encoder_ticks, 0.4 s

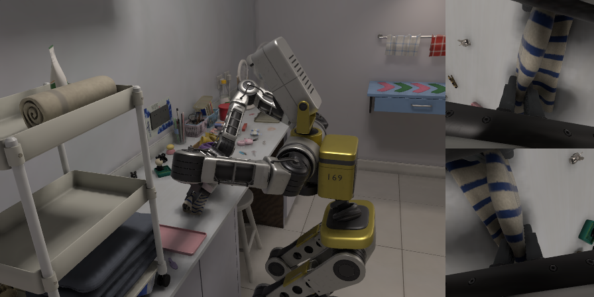R joints 116 7 -119 111 74 -65 20, 437 8 792, 52 0 -86, 86 -1 52, 16. L joints 111 37 -115 127 64 -71 5, 435 115 797, 51 -1 -86, -86 2 -51, 13. Torso joints 235. Base. Camera -159 1219 1492, 35 -86 -37, -93 -36 -6
3373,2130,699,3315,2890,1308,2271,16,3309,2468,738,3492,2771,1244,2110,13,235,0,0,2048

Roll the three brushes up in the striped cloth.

3365,2100,662,3332,2766,1286,2372,11,3281,2464,713,3513,2628,1233,2184,11,236,0,0,2048
